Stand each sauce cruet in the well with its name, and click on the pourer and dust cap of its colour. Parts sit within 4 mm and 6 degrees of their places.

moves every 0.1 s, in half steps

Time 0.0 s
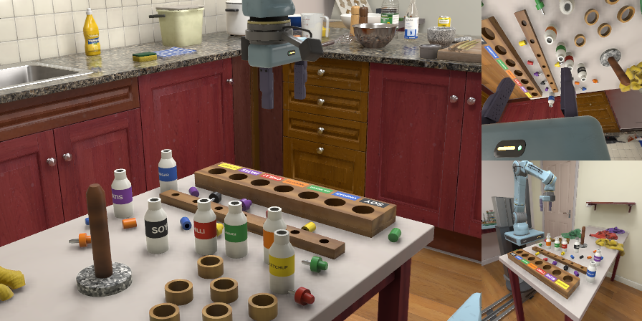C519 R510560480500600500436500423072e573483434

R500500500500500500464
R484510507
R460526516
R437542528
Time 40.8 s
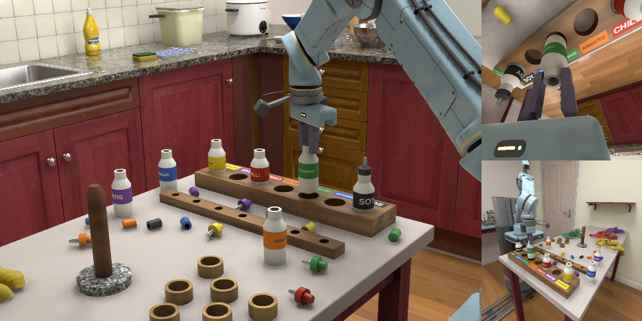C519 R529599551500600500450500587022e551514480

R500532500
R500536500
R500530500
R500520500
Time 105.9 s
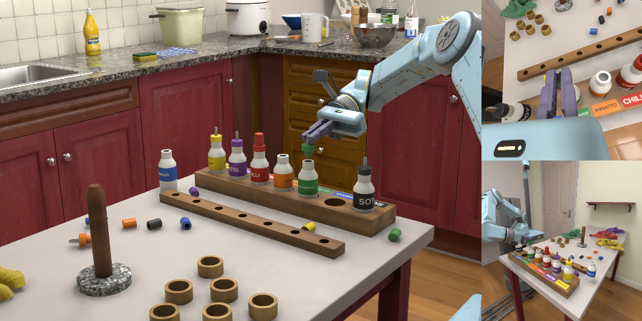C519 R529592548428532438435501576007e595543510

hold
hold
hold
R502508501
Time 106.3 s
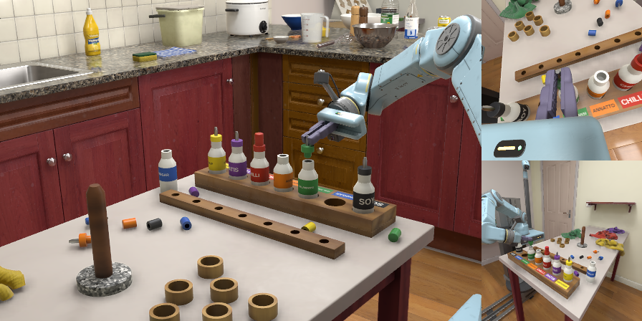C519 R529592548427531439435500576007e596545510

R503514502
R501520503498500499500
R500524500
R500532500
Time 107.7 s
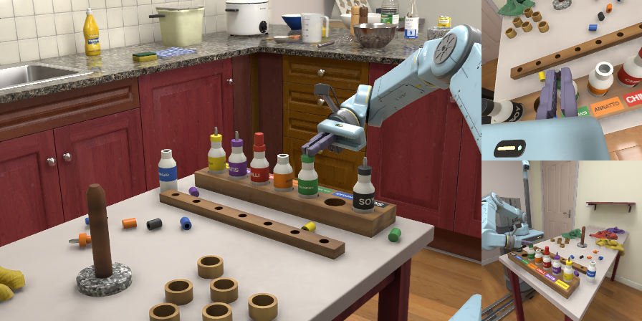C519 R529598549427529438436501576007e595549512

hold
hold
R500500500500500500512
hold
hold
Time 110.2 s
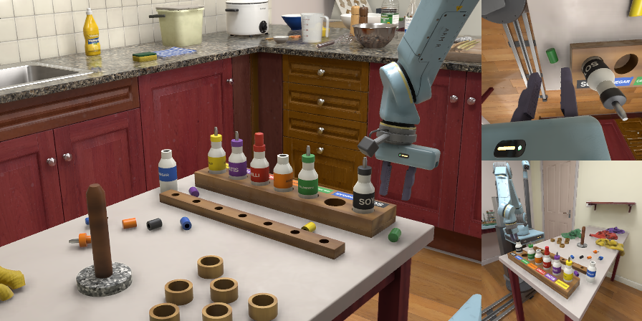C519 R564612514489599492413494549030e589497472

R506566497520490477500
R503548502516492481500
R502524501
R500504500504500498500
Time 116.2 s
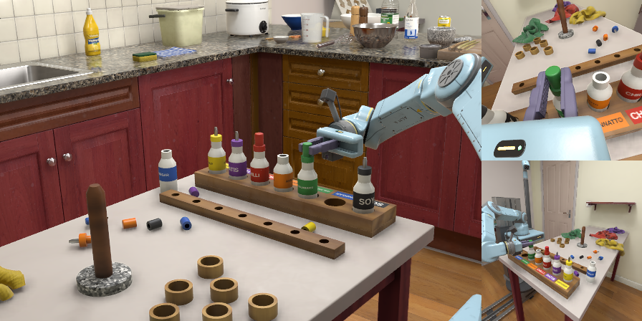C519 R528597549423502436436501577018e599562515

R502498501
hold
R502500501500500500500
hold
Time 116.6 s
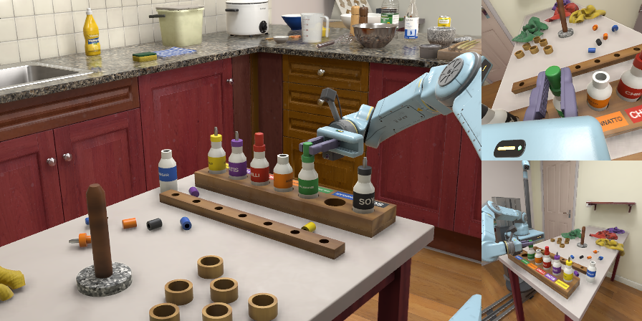C519 R528597550423503436436500577018e599561515

hold
R500500500500500500512
hold
hold
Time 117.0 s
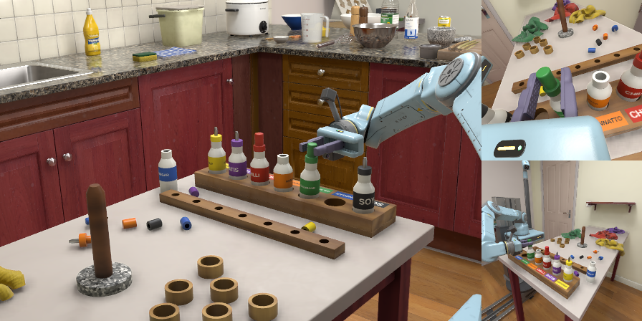C519 R528597550423503436436500577030e599561515

hold
hold
R501486505
R503464515
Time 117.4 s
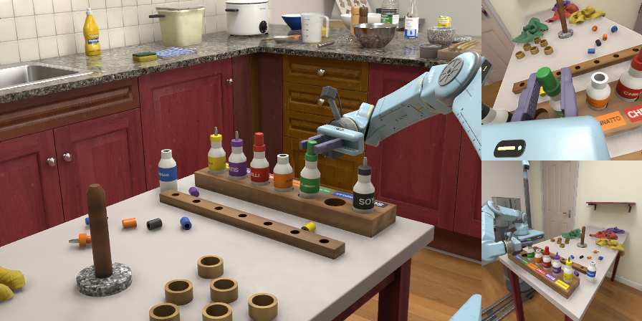C519 R528595551423503436436500577030e599561515

R480452511503500495500
R439458494505502487500
R411476478508504479500e448446486
R400496470508504475500e441448482
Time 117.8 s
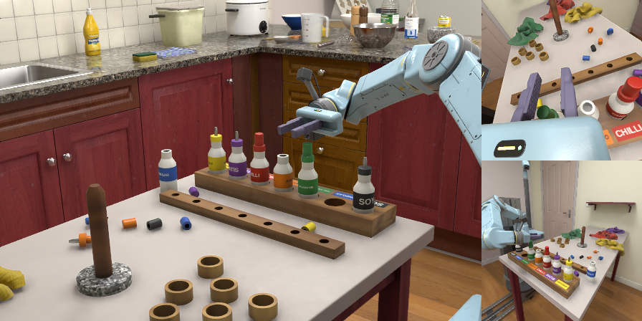C519 R515588548423514437437504578030e591553513

R403512467509506473500e438452480
R404516465512506472500
R407518465512508472500
R408520467512508472500
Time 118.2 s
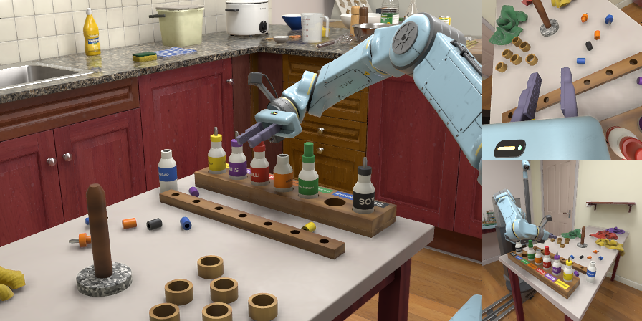C519 R494591541426534443442511581030e577543508

R410520468512510472500
R409520466511510474507
R411518467512510475500
R410520468512510475500
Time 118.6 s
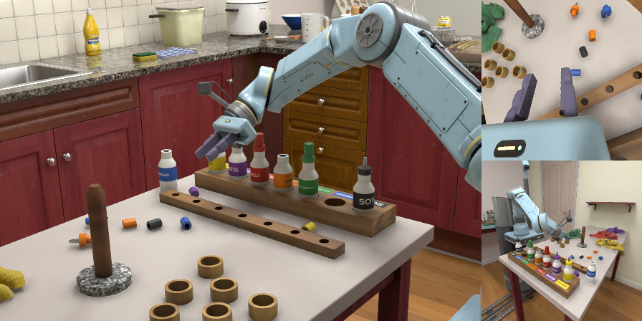C519 R474596533431553451451514586037e560537501

R410518468512512475500
R408518467512512475500
R408518467514512476500
R411518469514514476500
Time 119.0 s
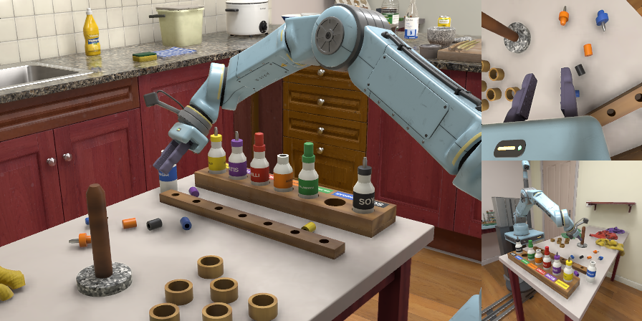C519 R455600526438570463461514591037e543536492

R411522467514514476500
R411524467513514478500
R413528470515514479500
R415534471515514479500
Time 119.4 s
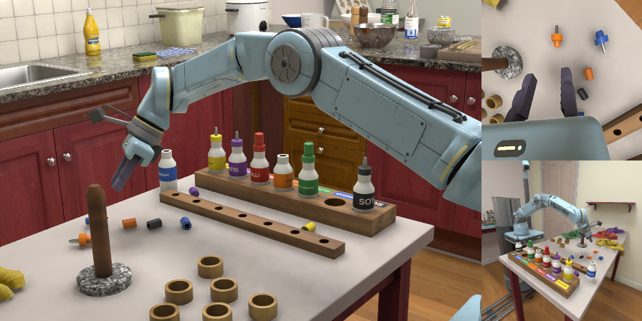C519 R435605519449583477473510596037e525543481

R419546472515516479500
R431558476515516479500
R450560483516514481500
R475554492514512485500
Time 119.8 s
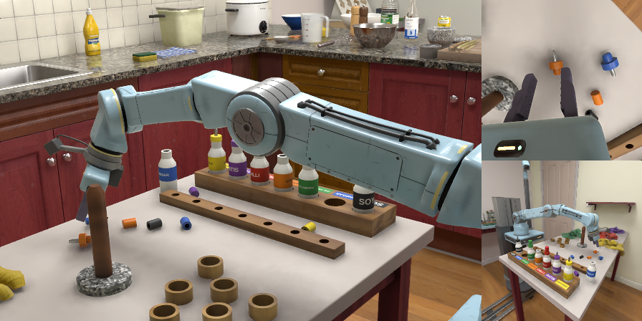C519 R423617515460591491485503599037e510561472

R491536499509510492500
R497516501505504496500
hold
hold
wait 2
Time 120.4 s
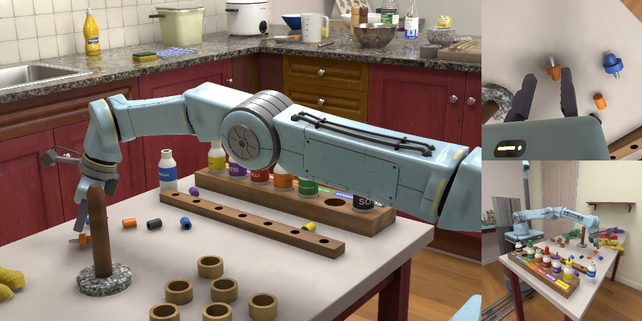C519 R422621515463593495488500599037e508566470

R501526503500502500500
R501550503
R500550500
R500530496
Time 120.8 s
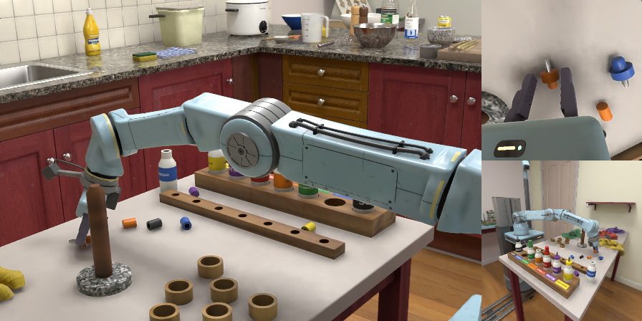C519 R422628515463593496489500599037e507569471

R500514496
R499504497
hold
R500498500499500502463
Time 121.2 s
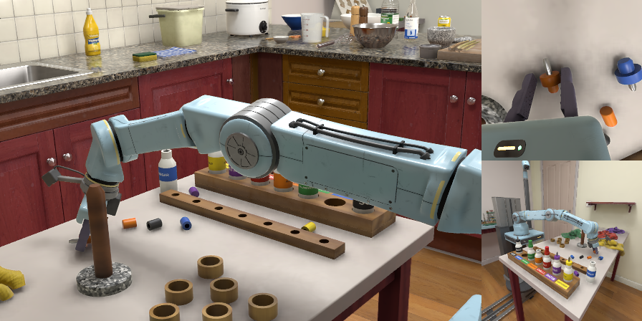C519 R422630514463593496489500599037e507569470

R500500500
hold
hold
hold
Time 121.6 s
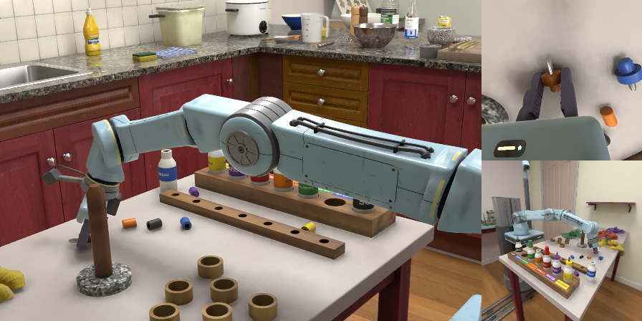C519 R422630514462593495489500599024e507568470

hold
hold
hold
R517480498501496498500
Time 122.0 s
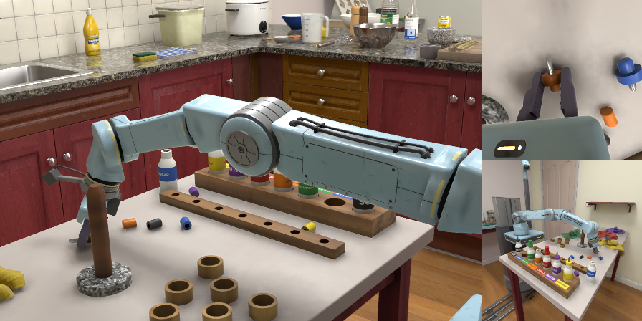C519 R422630514463593495488500599024e507568470

R534462497501492498500
R555460497500490500500
R569480496498490499500
R577490494498488499500e548412514
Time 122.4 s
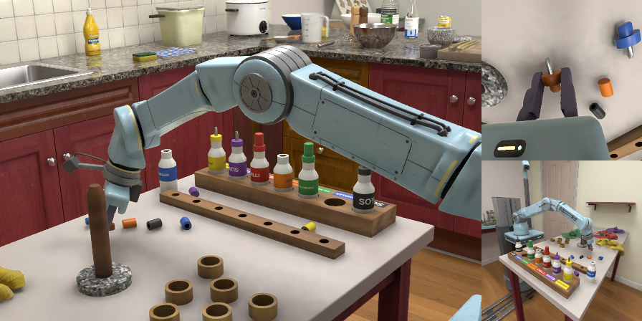C519 R435623513463593493481500598024e513549470

R592494493500486500500e558414520
R601504494500486500500e561424522
R597516492499484497500e556446523
R584528491499484497500
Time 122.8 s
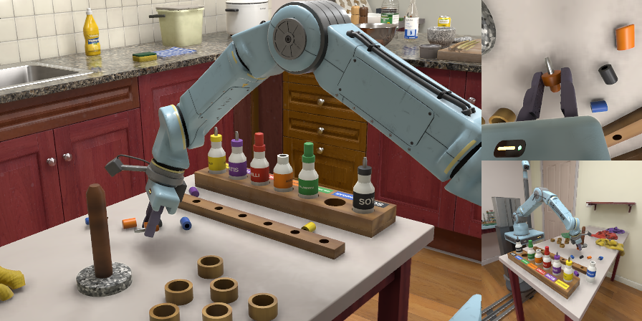C519 R455625512464593489470500595024e525533475

R553534496498486499500
R527532497498490499500
R507520500500494500500
hold
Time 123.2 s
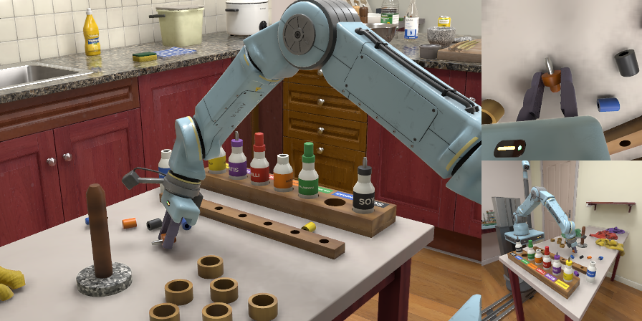C519 R460630511465593486464500593024e529532479

R500502500
hold
R500502500500500500513
hold
hold
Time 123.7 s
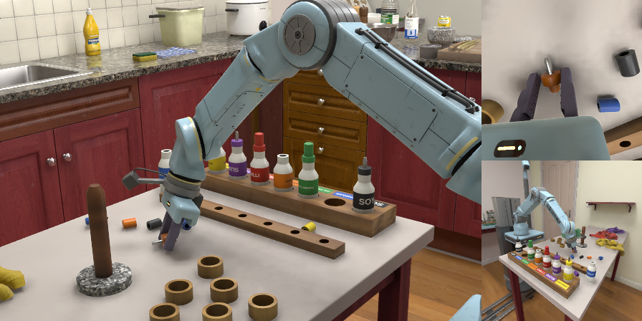C519 R460630511465593486464500593036e529532479

hold
R499498502499500497500
R500488504504500489500
R500478507509500480500
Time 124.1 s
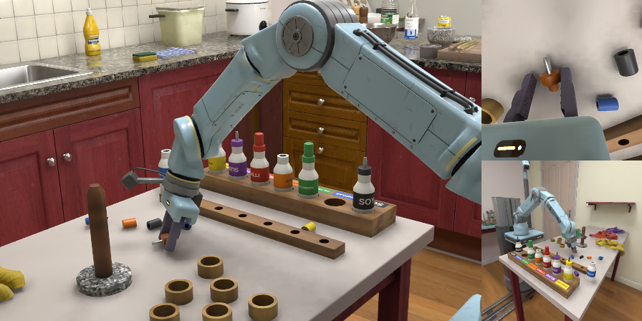C519 R460629512468594487463500593037e528532477

R500472504512500472500
R500474500513500466500
R498476496514500464500
R495476493514502464482
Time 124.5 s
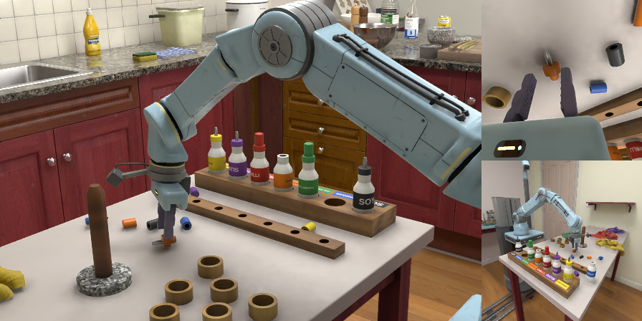C519 R460624512491599496463500593037e519533467

R493482492514502464500
R490488490513500466500
R488496489512500468500
R490504490511500474500
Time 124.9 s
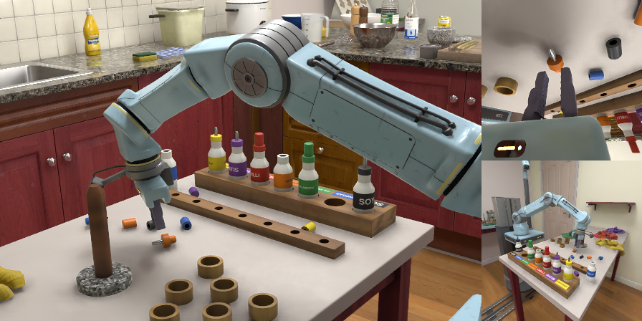C519 R458621510516599506464500593019e509541459

R494506494506500485500
hold
hold
hold
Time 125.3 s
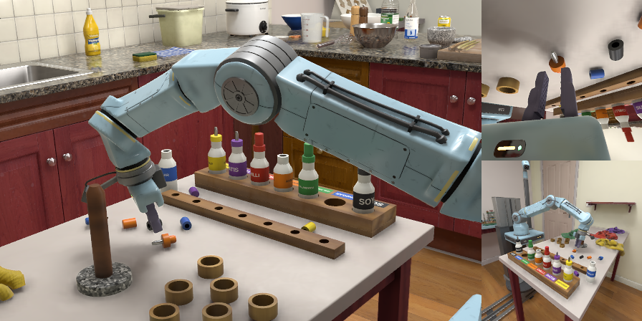C519 R458621509522597509464500593019e507545457

R500524500
R501544498
R502544497
R501526494500498500500
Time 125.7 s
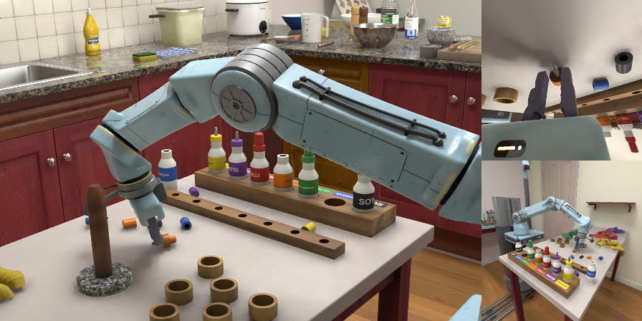C519 R458628509523597508464500593019e506547458

R502512497
hold
R500500500
R500500500500500500481
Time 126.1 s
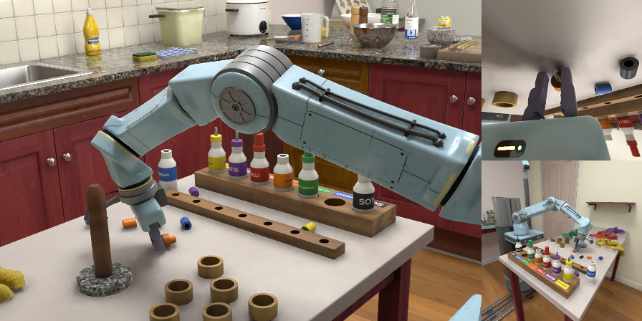C519 R458630508522597509463500593019e505548457

hold
R500500500
hold
hold
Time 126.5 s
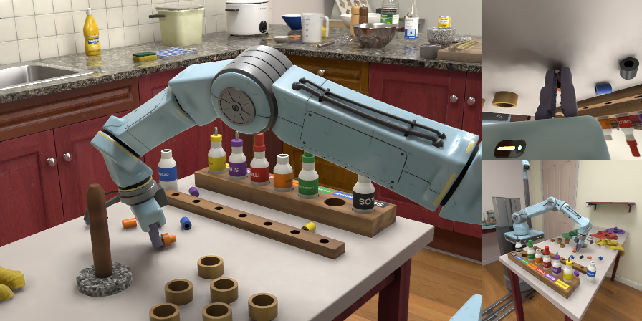C519 R458630508523597509463500593007e505548457

hold
hold
hold
R509478508495500509500
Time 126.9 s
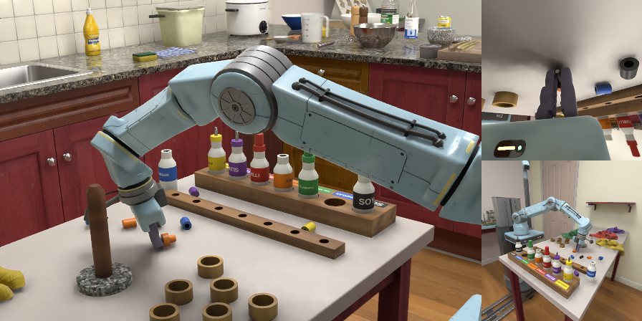C519 R458630508522597508463501593007e505548457

R522456518489498519500
R543444534484498528500
R553446545482498531500
R556452547481498533500
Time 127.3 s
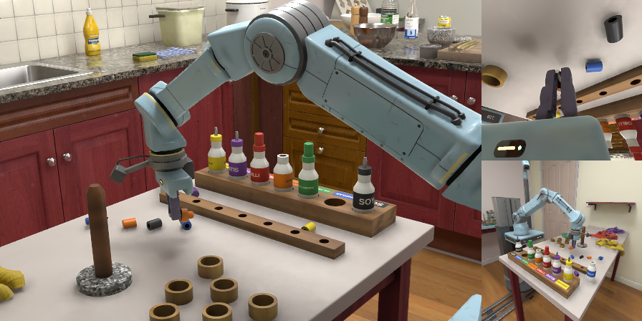C519 R467618516501600497461503592007e517533465

R553460545483496534500
R546468541484496532500
R549468540483498534500
R545472538481498533500
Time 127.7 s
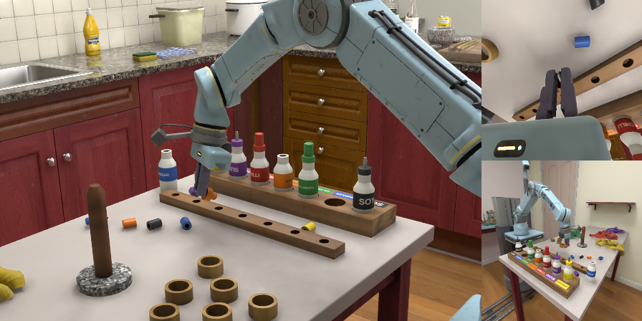C519 R478610525476596484458505591007e535524477

R545472538482496531500e584492558
R547472539484496532500e582498557
R549470540483498534500
R545470538483498534500
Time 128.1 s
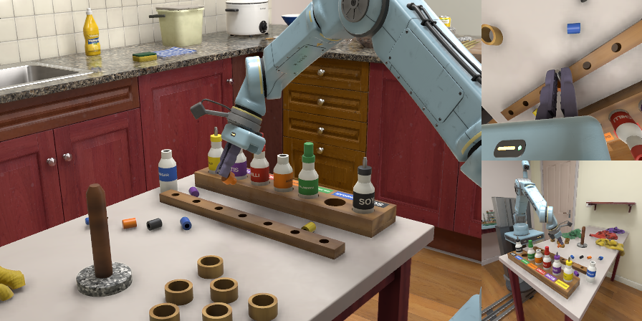C519 R488604534454584471455506589007e552523489

R546470541483498534500
R548470542484498535500
R547472539484498535500
R547472539483498534500
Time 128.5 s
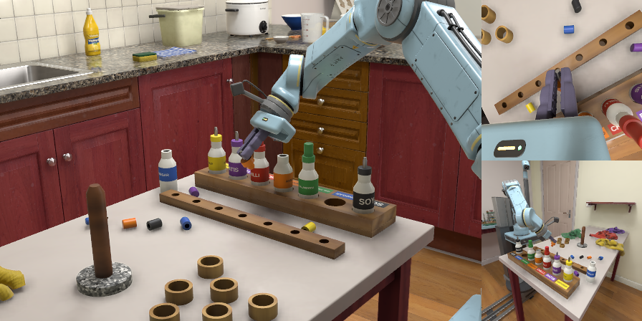C519 R498597542435566461452504588007e568527498

R548472542484498532500
R548474542485498533500
R552474542484498535500
R550480541484500535500
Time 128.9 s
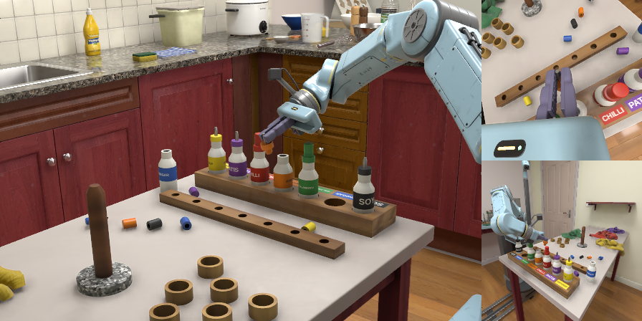C519 R509591552422543454450502587007e581537506

R548488542485500533500
R540504535486500531500
R526516522489498523500
R515516511492500514500
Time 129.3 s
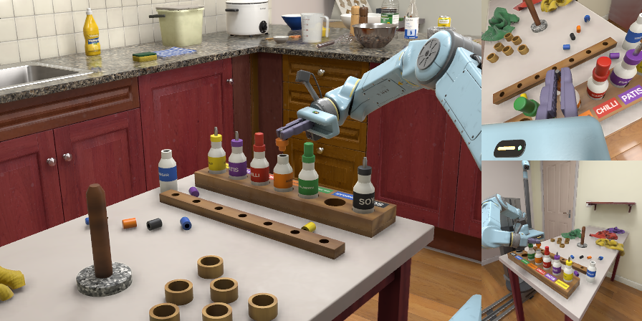C519 R517592558416522451450500586007e589551512

R502506504497500505500
R500500500
hold
R500500500
R499508502
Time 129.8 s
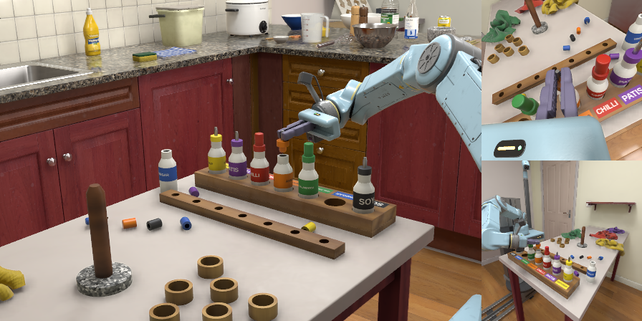C519 R517592558415520451450500586007e589553513

R498516503
R499522502
R500526500
R500534500
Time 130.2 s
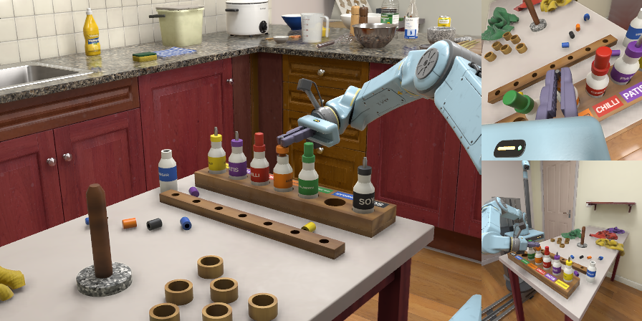C519 R517597559415520451450500586007e589556514

R500538500
R500534500
hold
R500520500
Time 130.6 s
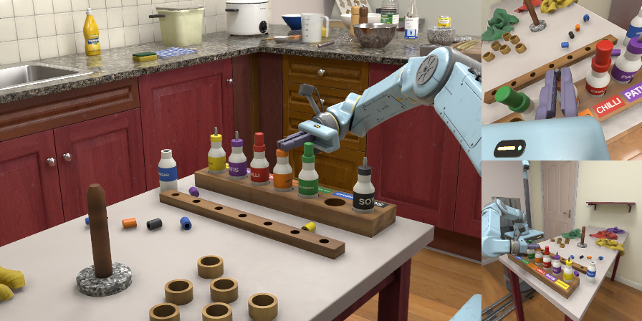C519 R517599559415518451450500587007e589558515

R500506500501500494500
R500504500
hold
hold
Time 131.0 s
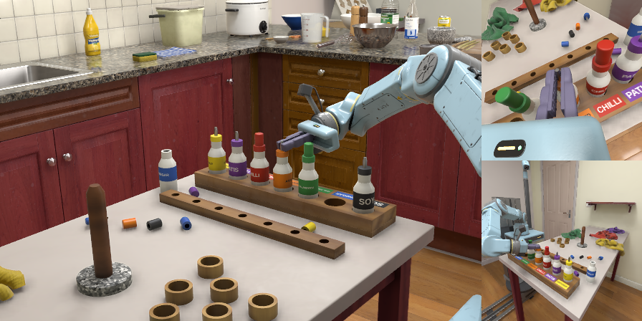C519 R517599559415519451450500587007e589557514

R500500500500500500500
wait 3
R500500500500500500512
hold
hold
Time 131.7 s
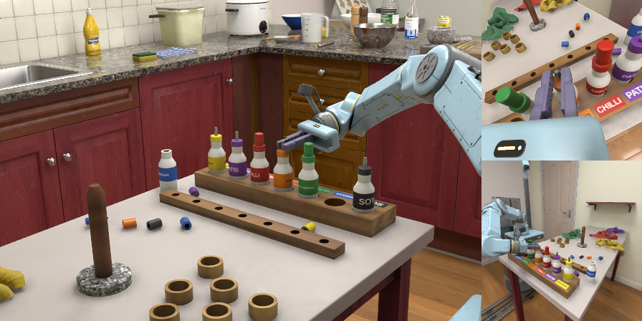C519 R517598559415519451450500587018e589557514

hold
hold
R505484507501500494500
R507464516504500489500
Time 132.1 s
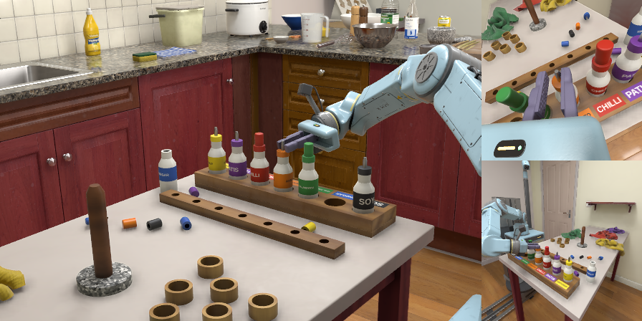C519 R517597559415520451450501587019e589556514

R481452501508502486500
R443454474508502486500
R418468455506502485500
R413488451507502483500
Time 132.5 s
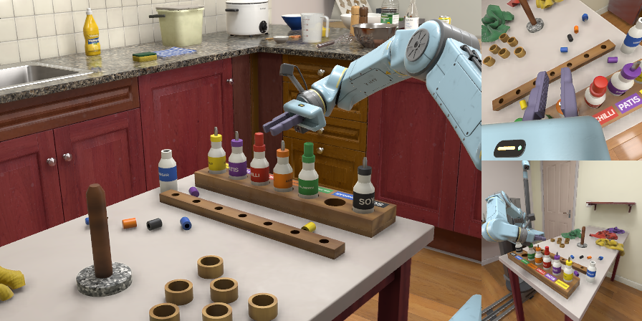C519 R507588555418532453451502587019e582544510

R412502453509502484500
R411506455508502486500
R410508459508502486500
R408510463508502486511
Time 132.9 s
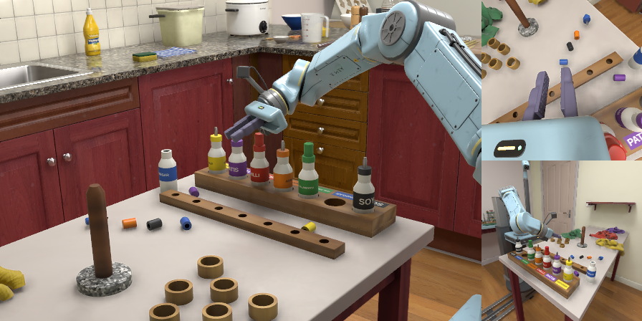C519 R488589546421543456452502588019e569537504

R405510464506504485500
R407510469506504485500
R405514473509502484500
R405522477509502484500
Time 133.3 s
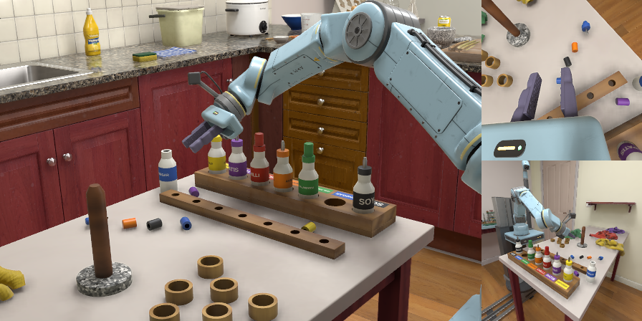C519 R467592538426554461454502589030e554537498

R405532480508504486500
R409540482508504486500
R417554487509504484500
R428566493508504486500
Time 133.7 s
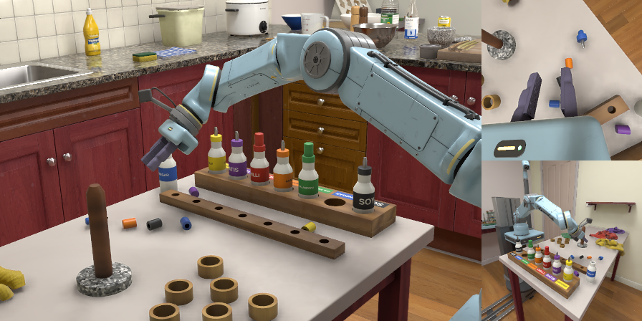C519 R448601534432565466456502590030e537547494

R443580495508504486500
R460586497508502486500
R478578499509502489500
R490562501508504491500
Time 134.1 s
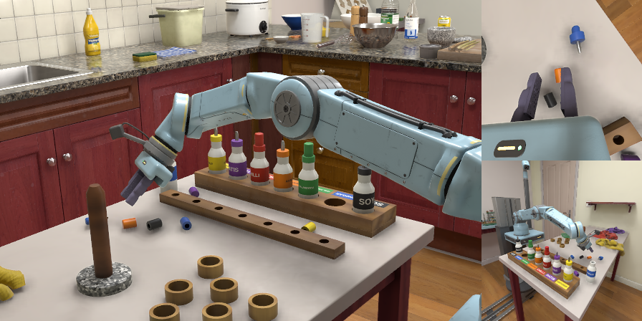C519 R439618533438573471458501591030e526563491

R499534502504502493500
hold
hold
hold
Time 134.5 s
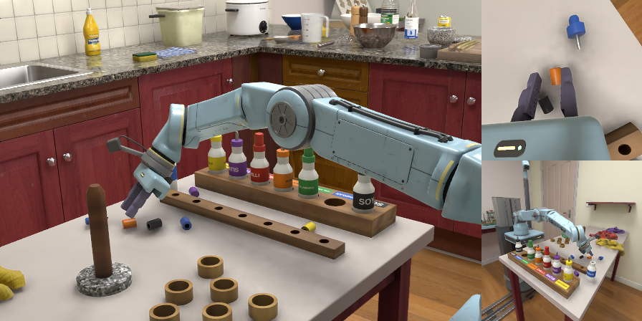C519 R439623534440575473459500591030e525566491

R502518501500502500500
R506534501
R505534499500502500500
R505524496
